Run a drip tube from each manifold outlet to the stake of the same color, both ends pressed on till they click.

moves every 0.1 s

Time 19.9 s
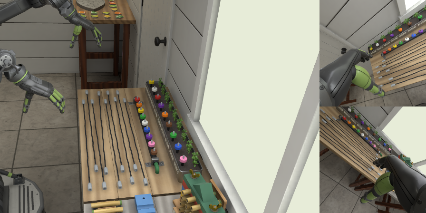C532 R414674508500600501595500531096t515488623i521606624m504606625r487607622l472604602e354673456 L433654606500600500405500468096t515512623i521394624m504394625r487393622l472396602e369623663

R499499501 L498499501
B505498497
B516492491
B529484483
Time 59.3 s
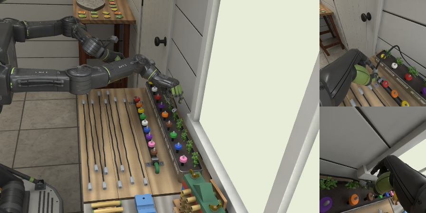C532 R531698579536590475590460481013t515527624i515567625m506544574r490540566l479539560e438660538 L477693629562577484479497402002t515465624i516440625m506455563r490457556l478458551e402660675

R499505498
R500512496
R500515496
R499513498
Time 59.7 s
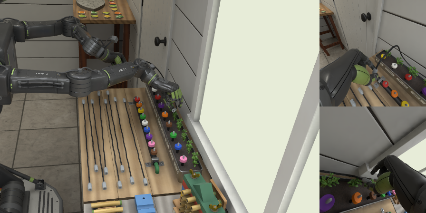C532 R532703578535590475590460481013t515527624i515567625m506544574r490540566l479539560e438662538 L477693629562577484479497402002t515465624i516440625m506455563r490457556l478458551e402660675

R498511500
R498508500
R499505499
R499504499
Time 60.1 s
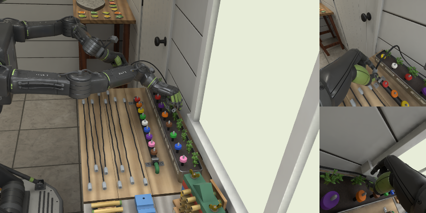C532 R532706578535590476590460481013t515527624i515567625m506544574r490540566l479539560e438664538 L477693629562577484479497402002t515465624i516440625m506455563r490457556l478458551e402660675

hold
hold
hold
R498499499t500506500i500496500
R499500499
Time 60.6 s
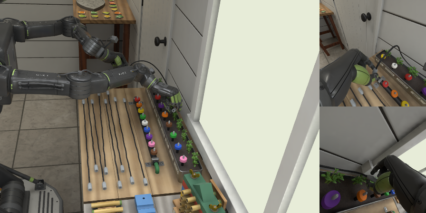C532 R532707579535590476590460481012t515528624i515566625m506544574r490540566l479539560e438665538 L477693629562577484479497402002t515465624i516440625m506455563r490457556l478458551e402660675

Ri500496500
Rt500504500i500496500
Rt500504500i500496500
Rt500504500i500495500
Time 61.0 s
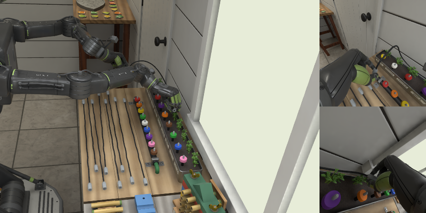C532 R532708578535590476590460481003t515534624i516561625m506544574r490540566l479539560e438665539 L477693629562577484479497402002t515465624i516440625m506455563r490457556l478458551e402660675

Rt500504500i501495500
Rt500503499i500496499
Rt501510496i502490496m500500498r500500498l500500498
Rt502517493i503484493m500500497r500500497
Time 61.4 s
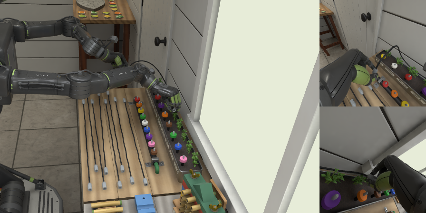C532 R532708578535590476590460481000t515536624i516557625m506544573r490540565l479539559e438665539 L477693629562577484479497402002t515465624i516440625m506455563r490457556l478458551e402660675

Rt502518493i503484493m500500497l501500497
Rm500500497r500500497 Lt502493498
Ri502486495m500500497r500500497l501501498
Rm500500497r500500497l501500498
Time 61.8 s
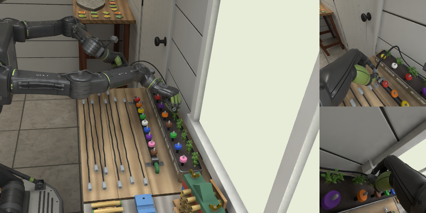C532 R532708578535590476590460481000t515538623i516556624m507544569r490540562l479540556e438665539 L477693629562577484479497402002t516465624i516440625m506455563r490457556l478458551e402660675

Rm500500497r500500497l500500498
hold
R498494499m500500497r500501497l500500498 L499495500501501501500
R496483499e501489497 L499485501504504504500e502486500
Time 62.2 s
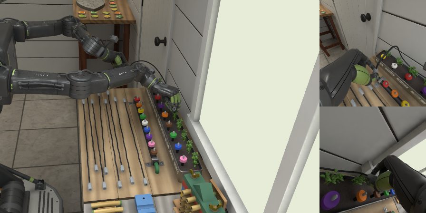C532 R532706578535590475590460481000t515538623i516556625m507544566r490540558l479540553e438665538 L477692629560578484477498403002t516465624i516440625m506455563r490457556l478458551e402660675

R495470498m500500497l500501498 L499474503508507509500
R494458497 L498467504512510513500
R491456490501498502500m500501498r499501499 L497469504515513515500
R486462477504495505500 L496479505515514516500
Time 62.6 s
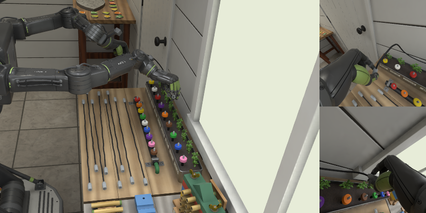C532 R530691577535590476590460482000t515538623i516556625m507545564r490541557l478540552e439656532 L476681631545589491463509407002t516465624i516440625m506455563r490457556l478458551e402649674

R483473463506493507500r500501499l500501499e503485442 L495489506515513516500
R481484455507491508500e498490435 L494495505516513515500
R479490452507489509500 L494497505516514515500t499493498
R479492451508489510500m500500499r500501499 L494498505515514516500
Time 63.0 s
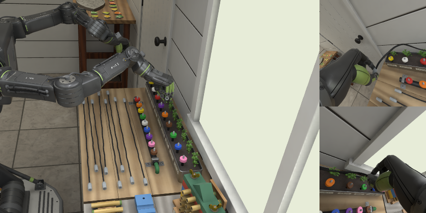C532 R520683557526596491596473493000t515538623i516556625m507545563r490542556l478541551e437651504 L473679634521597509440520423002t515465624i516440625m506455563r490457556l478458551e402643673

R479492452508489510500 L494498506515513516500
R479492453508490510500 L493499506515513516500e501487493
R479495453507490510500 L493499507515513516500
R478503455507490509500 L493500507515514516500
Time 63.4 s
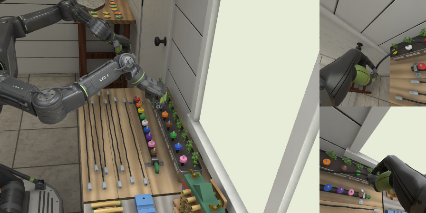C532 R512680540515599503599485504000t515538623i516556625m507545562r490542556l478541551e428653481 L471679637503596527424520439002t515465624i516440625m506455563r490457556l478458551e402638670

R478514458507490508500 L493505506515514516500
R479524464506492507500 L493515506515513515500
R479531468505493507500e476509471 L493526506515513515500
R479534470504493506500 L494537506515514516500
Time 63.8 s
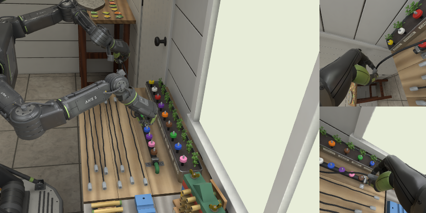C532 R501692522502599514598496517000t515538623i516556625m507545562r490542556l478541551e416657467 L467687641489585552408511462002t515465624i516440625m506455563r490457556l478458551e403638668

R482537473504494505500 L495545506514513515500
R487541479503496504500 L494552506512511513500e509519492
R492544486502497503500 L495554506509508509500
R496543492 L497550505t501493498i501508498
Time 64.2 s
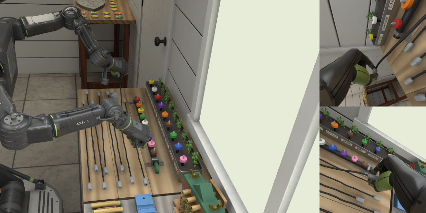C532 R496708514496598518597500523000t515538623i516556625m507545562r490542556l478541551e408662460 L466706644485573567403501477002t515465624i516440625m506455563r490457556l478458551e406646666

R498536497 L498543504i501507498
R499526499 L498531503
R499516500 L498519502
R499506500 L498507501
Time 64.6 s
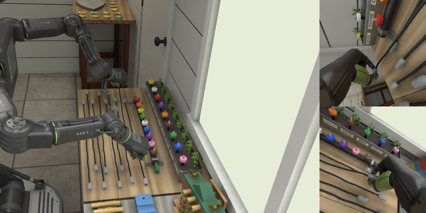C532 R496722513495598519597500523000t515538623i516556625m507545562r490542556l478541551e407666460 L466721645484572567403500477002t515465624i516440625m506455563r490457556l478458551e407655665

L498501500
hold
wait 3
R499498502
hold
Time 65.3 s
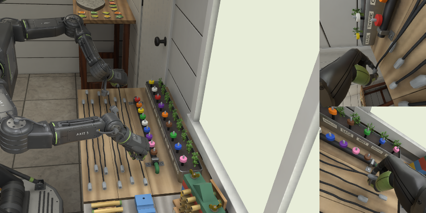C532 R496722513495598519597500523000t515538623i516556625m507545562r490542556l478541551e408666460 L465721645485572567403501477002t515465624i516440625m506455563r490457556l478458551e408655665

hold
R499498501
Rt503515494
hold
R498503500 L499504501
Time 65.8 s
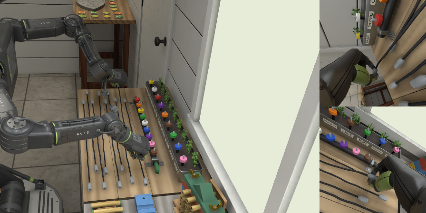C532 R497721513495598519597500523000t516538623i516556625m507545562r490542556l478541551e408666460 L465721645485572567403501477002t515465624i516440625m506455563r490457556l478458551e407655665

R497511500 L499511501
R497516500 L499517501e504507494
R498517500e500504501 L499518500e503508494
R499514500e502501502 L499514500
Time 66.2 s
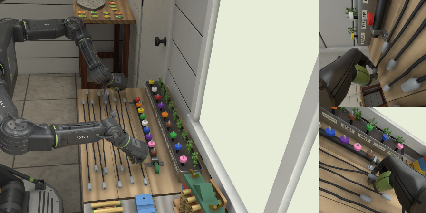C532 R496728513495598519597500523000t516539623i516556625m507545562r490542556l478541551e408668461 L466728645485572567403501477002t515465624i516440625m506455563r490457556l478458551e408658663

R499509501e502501502 L499510501500500500500
R499505502499500499500e502502502 L498506501
R498504501e502503502 L498504500
hold
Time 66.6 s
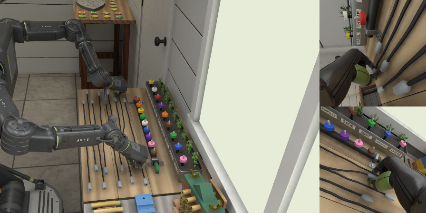C532 R496731513496598518597500523000t516539623i516556625m507545562r490542556l478541551e408668461 L465731645484572567403500477002t515465624i516440625m506455563r490457556l478458551e409660663

hold
hold
hold
Rt501513496i502487495 Lt502494498
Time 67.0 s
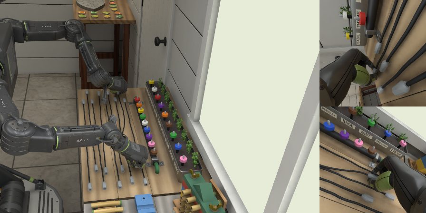C532 R496732513496598518597500523000t516539623i516556625m507545562r490542556l478541551e408668461 L465732645484572567403500477002t515465624i516440625m506455563r490457556l478458551e409661663

Rt501506498i501494498 Lt501497499i501503499
Rt500499500i500501500 Lt500501500i500499500
Rt500498500i499503500 Lt500502500i500497500
Rt500498500 Lt499504500i499496500
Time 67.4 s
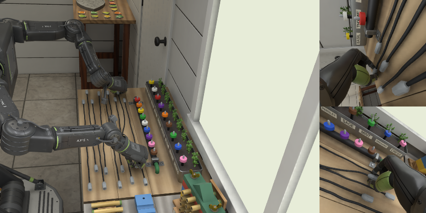C532 R496732513496598518597500523000t516536623i516558625m507545562r490542556l478541551e408668461 L465732645484572567403500477005t515466624i516438625m506455563r490457556l478458551e409660663

Ri500502500 Lt500503500
Ri500501500 Lt500503500i500499500m500501503r500502502l500501502
Lt500502500m500500504r500501503l500501503
Lt500502500i500499500m500503506r500502507l501502506
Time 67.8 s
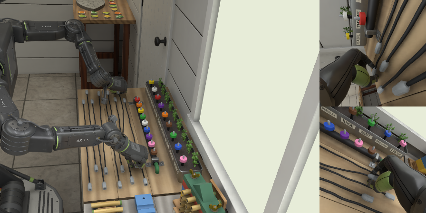C532 R496732513496598518597500523002t516535623i516560625m507545562r490542556l478541551e408668461 L466732645484572567403500477009t515470624i515436625m507456565r490458558l478459552e409660663

Lm500501507r500500505l500501504
Lm500500505r500501503l500500503
Lm500499504r500500502l500500502
Li500501500r500500502
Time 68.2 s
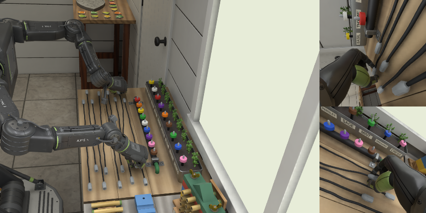C532 R496732513496598518597500523002t516535623i516560625m507545562r490542556l478541551e408668461 L465732645484572567403500477010t515471624i515434625m507457572r490459563l478460557e409660663

Lm500500502r500500502
Lm500499502r500500502l501500501
hold
Rt500495500i499504500m500500501r500500501l500500501 Lr500501501
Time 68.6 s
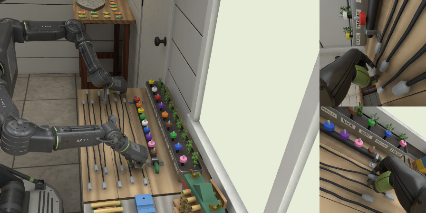C532 R496732513496598518597500523002t516535623i516560625m507545562r490542556l478541551e408668461 L465732645484572567403500477010t515471624i515435625m507456574r490459565l479460559e409660663

R499499501t500493500i500506500m500499505r500500503l500500503 Ll500501501
R499500501t499493501i499506501m500499504r500499503l500499503
Rm500499507r500498506l501498505
Rm499501504r500499504l500499503
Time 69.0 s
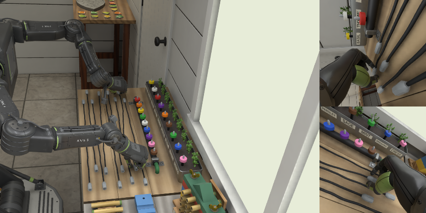C532 R496732513496598518597500523011t515529624i515565625m507544566r490542559l478541554e408668461 L465732645484572567403500477010t515471624i515435625m507456574r490460566l478461559e409660663

Rt500498500i500502500m499501504r500500504l500500503
Rt500498500i500502500m500500502r500500503l500500502
Rm500500502
Ri499502501m500500502r500500502
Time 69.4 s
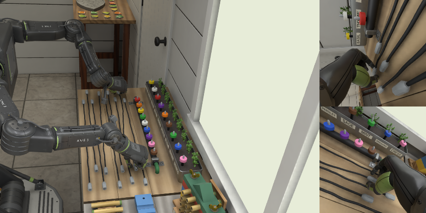C532 R496732513496598518597500523013t515528624i515566625m506544571r490541564l478540558e408668461 L465732645484572567403500477010t515471624i515435625m507456574r490460566l478461560e409661663

Rt499498501m500500502r500500502l501500501
Ri499503500
R499493500498500500500 L499497501
R499481501495500499500m500499501l500499501 L499492501
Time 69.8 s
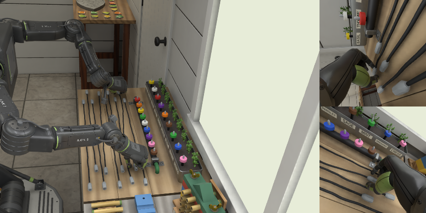C532 R496731513496598517597500523015t515526625i515568625m506544573r490541566l479540559e408668461 L465731645484572567403500477010t515471624i515435625m507456574r490460566l478461560e409660663

R498473504488500497500t500501500i500499500 L499487501
R498474506477500494500 L499482500501500501500
R498479508470500493500 L499480500503500501500
R499483508467500492500 L499480500504500501500
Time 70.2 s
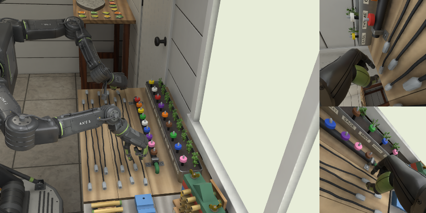C532 R496722514502600493597500523014t515527625i515567625m506543574r490541566l479539560e412665464 L466726645484571568403500477010t515471624i515435625m507456574r490460566l478461560e408657663

R499485507467500492500 L499480500504500501500
R499486506467500492500 L500480499504500501500
R499487506469500493500e522496526 L500480499505500501500
R499488505472500493500e520496526 L499482500505500501500
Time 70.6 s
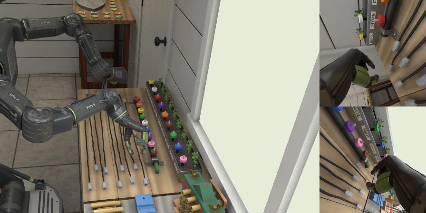C532 R497716514512584447597500522013t515527625i515567625m506543574r490541566l479539560e421664473 L466717644483567573403500477010t515471624i515435625m507456574r490460566l478461560e409653661

R499490504476500494500 L499485500504500501500
R498493504483500496500 L499489500503500501500
R498495502490500498500 L499494500502500501500
R499497501495500499500
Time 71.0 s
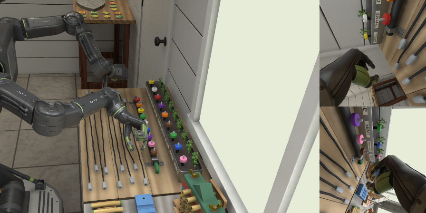C532 R497712515518562424597500522013t515527625i515567625m506543574r490541566l479539560e426664480 L466712644482562577403500477010t515471624i515435625m507456574r490460566l478461560e409650660

hold
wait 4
R498499500
hold
R499499501
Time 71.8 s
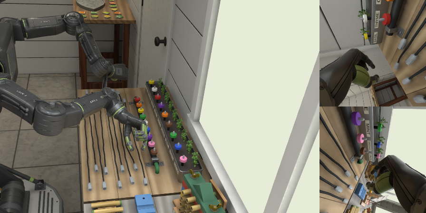C532 R497712515518561423597500522013t515527625i515567625m506543574r490541566l479539560e427664480 L466711644482562577403500477010t515471624i515435625m507456574r490460566l478461560e409650660

R499499501
hold
R498500500i500499500 L499500501t500502500i499498500
R498508500500498500500 L500507501500496500500
R498518500500496500500 L501516501500492500500i500499500
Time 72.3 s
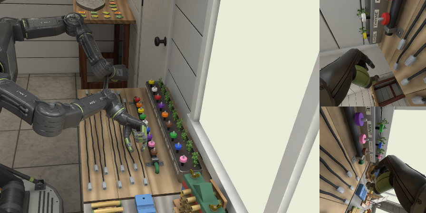C532 R497713515519561423597500524013t515527625i515567625m506543574r490541566l479539560e426665480 L466713645480562576403500475012t514472624i515434625m507456574r490460566l478461560e410651659

R498526499500496500500 L502524501500489500500e508519482
R498529499500496500500e499508500 L502527501500488499500e508521480
R498527499500496500500e500509502 L501527501500492499500
R498521500 L500525501500496500500
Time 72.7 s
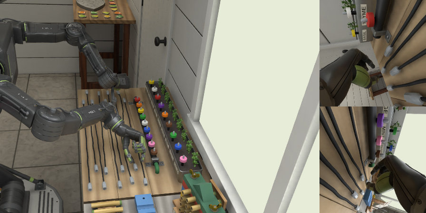C532 R496726514523561425596500529013t515527625i515567625m506543574r490541566l479539560e425668479 L467724644469562572408500461013t514473624i515434625m507456574r490460566l478461560e413660652

R498516501 L499519501
R499511501 L498513501
R499506500 L499507501
R499504501 L499504500
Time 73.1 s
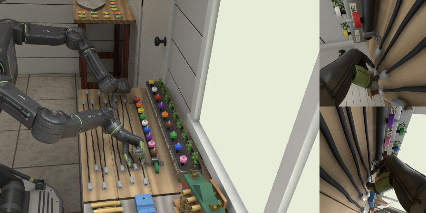C532 R496731514523562425595500530013t515527625i515567625m506543574r490541566l479539560e425671480 L467731645468561572409500459013t514473624i515434625m507456574r490460566l478461560e413665650

R499503501 L499503500
R499502501 L499503501
R498502501
hold
